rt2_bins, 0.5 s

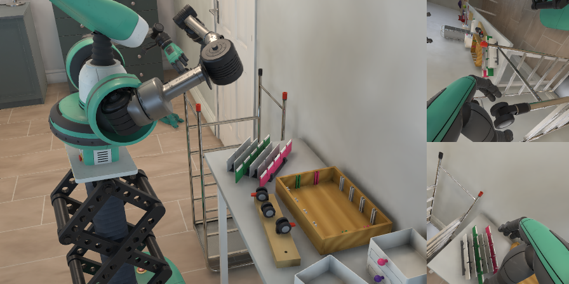R 427 57 395, 0 0 -100, 100 0 0, 96, tips 15 -12 123, 21 106 124, 4 106 125, -13 107 122, -28 104 102. L 475 527 221, 57 -7 -82, 18 98 5, 60, tips 15 -9 124, 23 -84 126, 6 -84 125, -10 -40 61, -22 -40 56. Base. Camera -160 -1309 927, 34 81 -49, 91 -40 -3

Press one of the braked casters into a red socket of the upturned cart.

0 128 128 128 128 128 128 0 128 128 128 128 128 128 128 128 128 128 128 128 128 128 128 122 127 145 128 128 128 89 128 128 128 128 128 128 128 128 128 128 128 130 128 128 129 128 128 128
